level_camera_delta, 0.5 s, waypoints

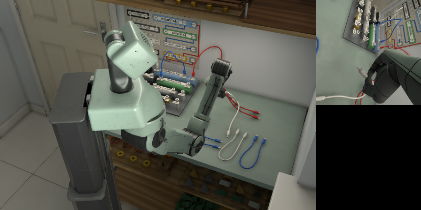R 258 1072 1314, 44 90 5, -49 19 85, 0, tips 23 47 129, 25 64 130, 8 54 76, -13 52 68. Base. Camera 1249, -3 65 76, 100 4 0

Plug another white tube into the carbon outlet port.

R490413478518545457501t503524484i505479485m500500501r500500500 B500500500
